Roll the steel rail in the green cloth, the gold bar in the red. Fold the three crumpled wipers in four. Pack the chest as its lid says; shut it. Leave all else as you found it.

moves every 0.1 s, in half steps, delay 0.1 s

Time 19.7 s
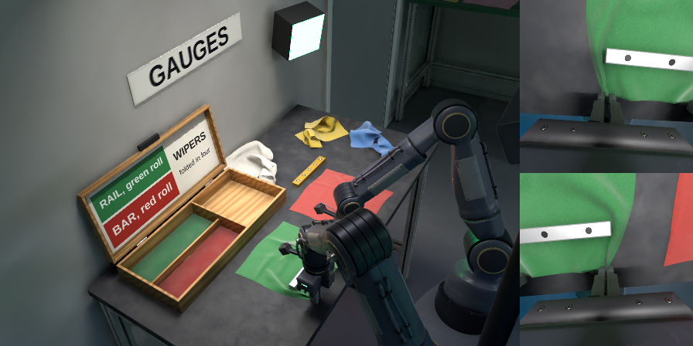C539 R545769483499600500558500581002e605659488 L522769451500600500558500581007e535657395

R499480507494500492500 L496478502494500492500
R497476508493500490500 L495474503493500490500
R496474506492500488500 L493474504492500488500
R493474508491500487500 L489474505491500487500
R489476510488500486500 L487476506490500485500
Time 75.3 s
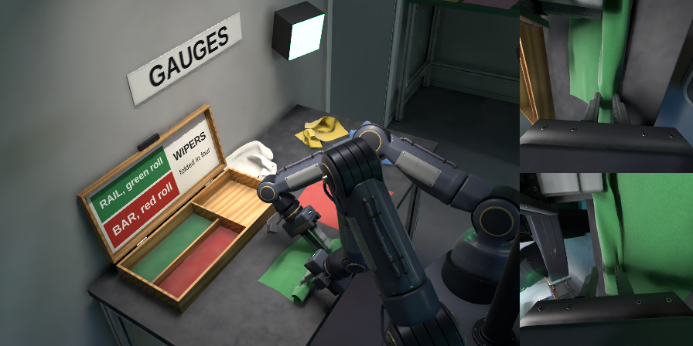C539 R532760488561567458445574538034e564684506 L517765460454584530569555453020e536640425

R493486504517500525500 L499506498481500476500e536484500
R498490501515500521500 L500500500485500479500
R502494499512500519500 L499500503488502481500
R502496499511500517500 L499500503489502483500
R502496499514500520500 L498502501485500479500
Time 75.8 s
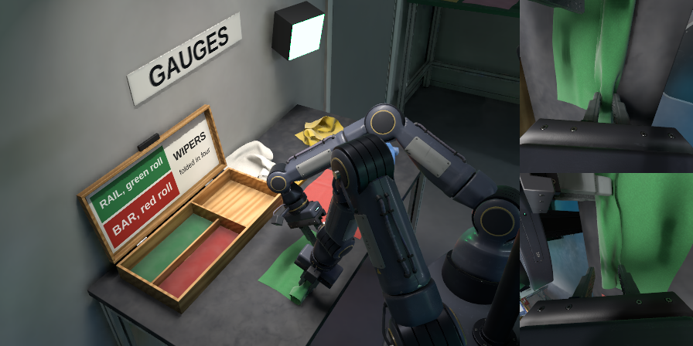C539 R531758489546583468432556546040e571670507 L516766460472594518578533447020e540637423

R503494496518500527500 L498502501482500473500
R504494496520500530500 L499502498480500470500
R505494497520500530500 L499502498479500468500
R504496498521500530500 L500502500479500468500
R504496498521500530500 L498500501479500468500
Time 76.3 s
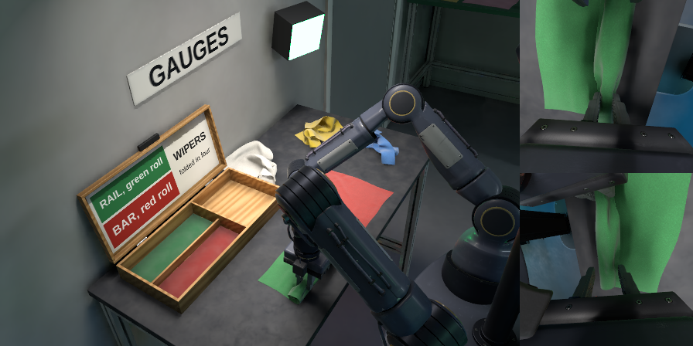C539 R532757488524596484421529554040e580656505 L515767461498600501583502444020e514646412

R505496497520500530500 L498500501478500469500
R505496497521500532500 L500500500478500469500
R505498497522500531500 L499500498478500469500
R504498496521500530500 L497500499478500469500
R504500496520500530500 L497500499479502470500
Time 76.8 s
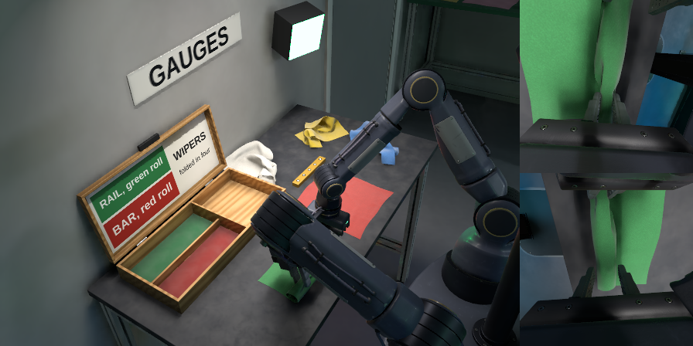C539 R533757488495600504417494556040e588643498 L514766462528594481578467447020e502659412

R505500497520500530500 L499500498479502470500
R505500497519500529500 L499500498479500472500
R504500496518500527500 L499500498479500472500
R503500496516500523500e473480393 L499498498484500477500
R503500496513500516500 L500496500489500483500
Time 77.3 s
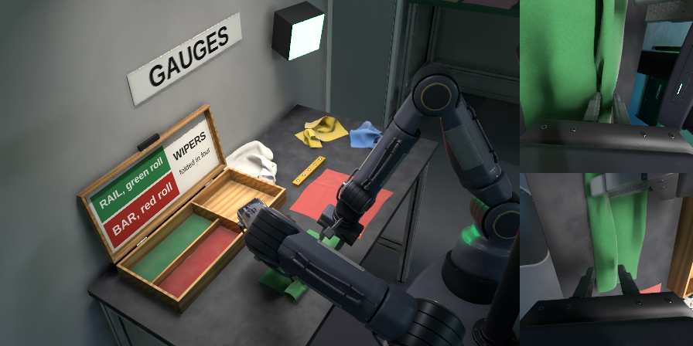C539 R533757487470593520423463552040e588634480 L513766462551578465565438456020e497674418

R508502498510502511500 L502496499491500487500
R507502501509502513500e490504489 L502496499489502487500
R502508504512500519500 L500494500487502484500
R495510503513500522500 L499492503486500480500
R488514504513500521500 L499494503490500485500
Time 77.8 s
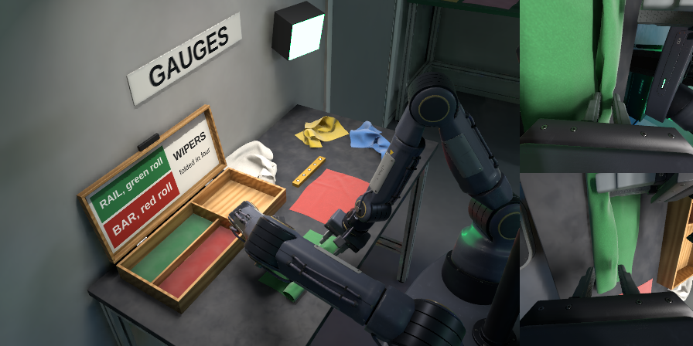C539 R534759487457585530429448548040e584634471 L513765462562566457555425463020e497684423

R487520504510500515500 L502496499
R487524506504500509500
R488522508
R491512504501500502500
hold
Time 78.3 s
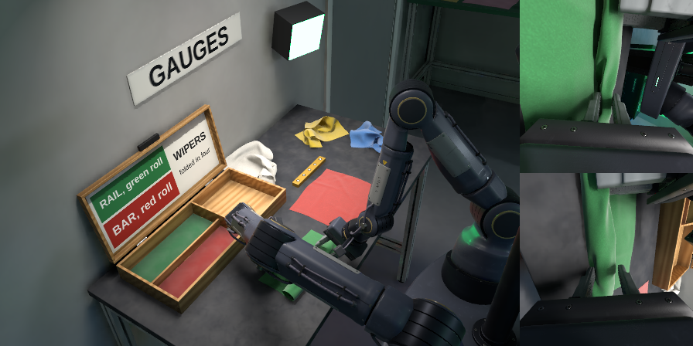C539 R531764489449579534435439545040e577642481 L513765463564562455552422465020e497688425

R502500499
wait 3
R502500499500500500493
hold
R502500499500500500493
R503500501500500500493
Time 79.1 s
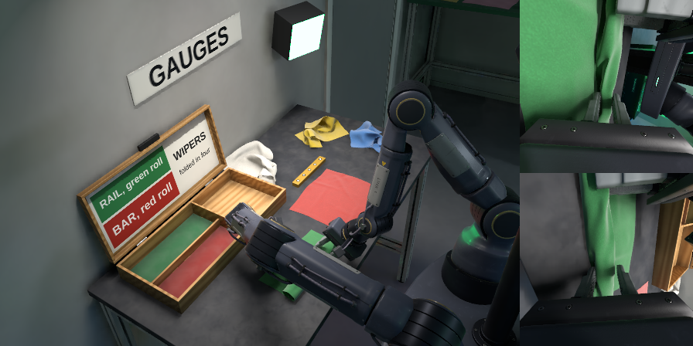C539 R530765489449579535435439545033e577643481 L513765463564562455552422466020e497688425

R500498500500500500493
R500498500500500500493
R500496500501500502493
R502496499501500502493
hold
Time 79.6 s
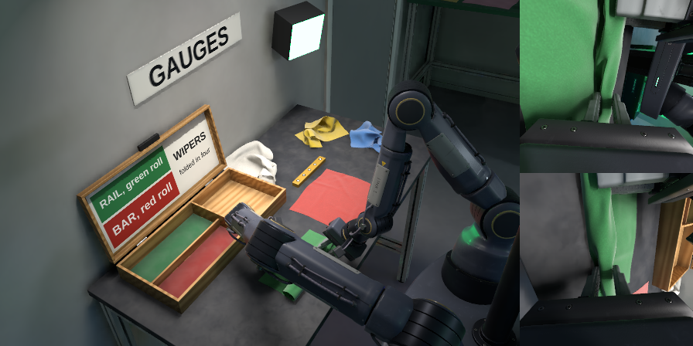C539 R530765489449579534435439544022e576643481 L513764463565562456552422466020e497688425

R500498500500500500493
hold
hold
hold
R507498496e496500493 L508498494
R513498491 L515498490
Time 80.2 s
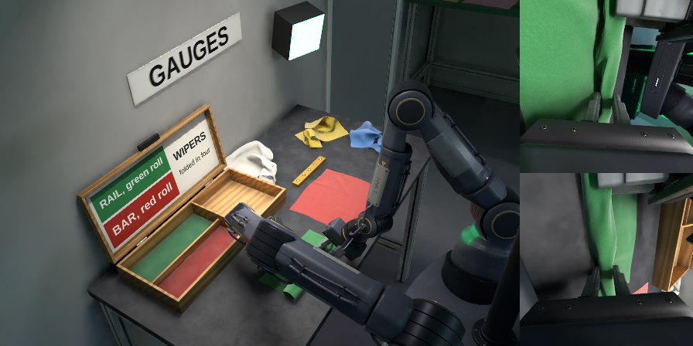C539 R530765489449579534434439544022e577643481 L513764463565562456552422466020e497688425

R517498489 L518496487
R517498489 L518496487
R517498489 L518498487
R515498490 L517498489499500498510
L510498493499502498509
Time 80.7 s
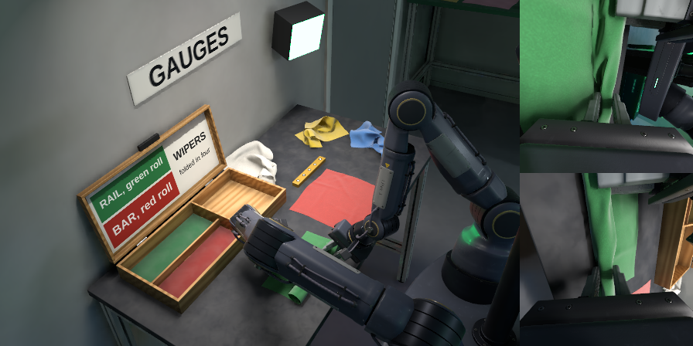C539 R534765486449579534434439544022e576642480 L517764460565562456552422466020e496685423

R504498498
hold
hold
hold
L500498500
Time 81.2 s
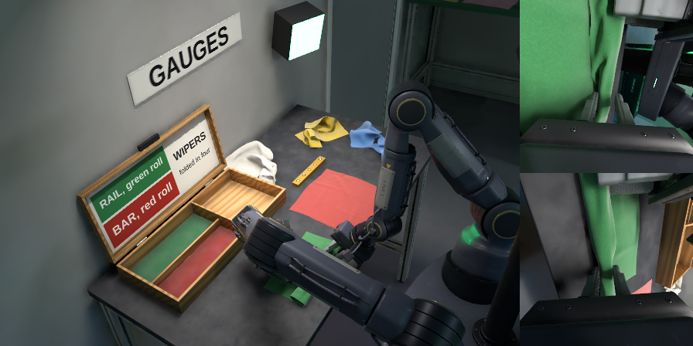C539 R535765486449579534434439544022e576642480 L518764459565562455551421466029e496685422

R501498497497502499500 L493490504501500502500
R500498500496502496500 L485482510504500504512
R501500502492500488500 L482476513509500513500
R501504502487500479500 L484476513513500521500
R500504500483500475500 L488478508516500523500
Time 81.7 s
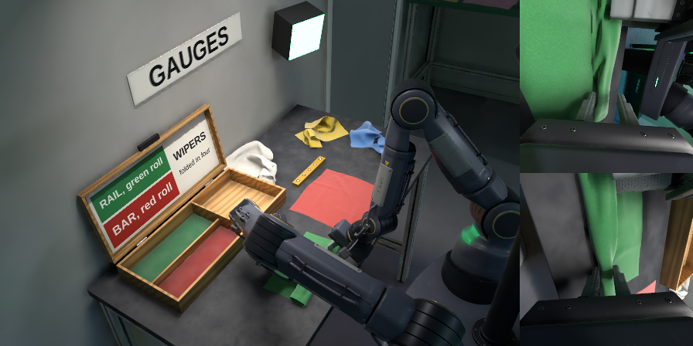C539 R535765486453582532432443546022e577641479 L515761461562566457554425463037e497682422

R502506499483500475500e489486416 L493484504516500523500
R502508499483500475500 L498488501515500521500
R499506498484500477500 L502492499515500521500
R495504498485500479500e454548355 L504494498516500523500
R496504500483498475500 L504494498517500525500
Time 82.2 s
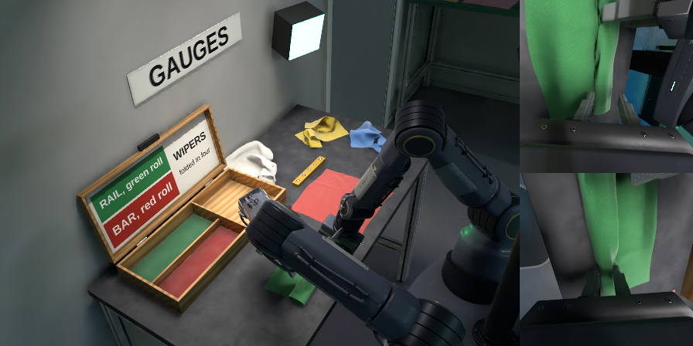C539 R534766486475595516421470554022e574640452 L513758462544584469570446453041e499668416

R499504503481500471500 L504494498518500527500
R502504504480500470500 L504494498521500530500
R502502504480500470500 L505496497521500530500
R502502504479500468500 L505496497521500532500
R500500504479500468500 L505496497521500532500
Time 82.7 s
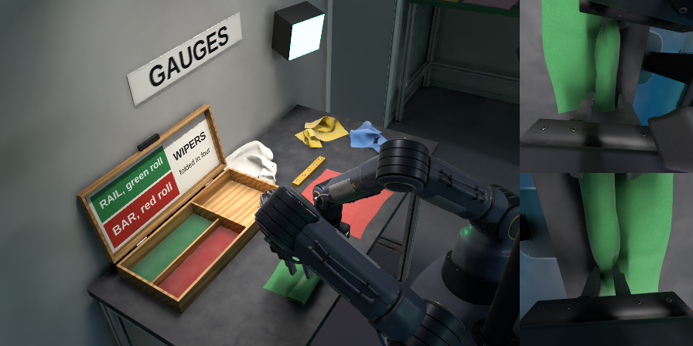C539 R533767487502600498417503556022e564652440 L514757462520597486580475445041e505653409

R500498504479500468500 L505496497520500530500
R500500504479502468500 L505498497520500530500
R502500504479502468500 L505498497520500530500
R501500502480500470500 L505498497520500530500
R499500503479500470500 L505500497520500530500
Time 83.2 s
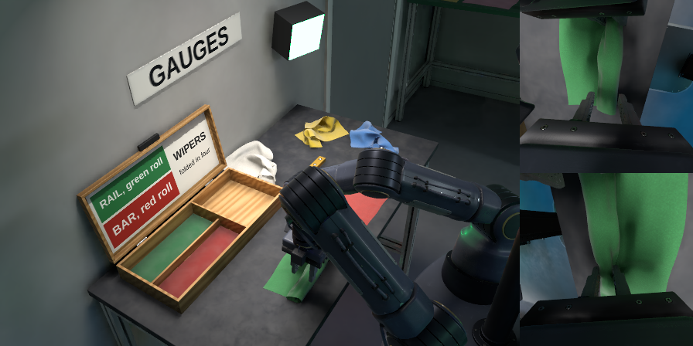C539 R532766488531593479423537552022e555664449 L515757461491600505582510444041e516641406

R499500503479500470500 L505500497520500530500
R499500503479500472500 L505500497519500529500
R500498500481500471500 L505500497520500526500e584480543
R500496500482500473500 L504502496517500525500e574490541
R501494502483500475500 L503504496515500526500e540504536
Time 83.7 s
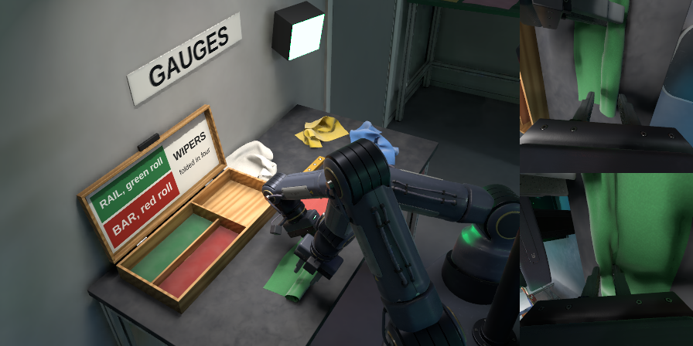C539 R531766488554576464437565543022e549678462 L516757461467592522576540448041e536633413

R499492503482500478500 L500508500515500526500
R498492501486500480500 L496512506518500522500
R500496500492500488500 L493520508515500517500
L489524510510500511500
L487522511505500506500
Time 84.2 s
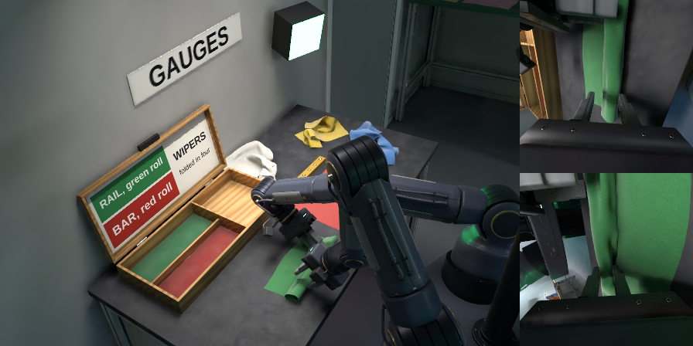C539 R531765489565561456449579535022e547691472 L514761461450580533566560455041e538637422

L488518508
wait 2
L502498499
hold
L500500500500500500493
hold
